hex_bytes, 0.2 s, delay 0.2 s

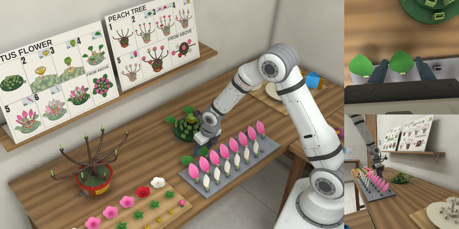R 134 1151 1184, -13 98 16, 77 0 64, 60. Camera 1188, 0 63 78, 100 -1 0

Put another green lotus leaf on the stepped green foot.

7FE800809800800800808
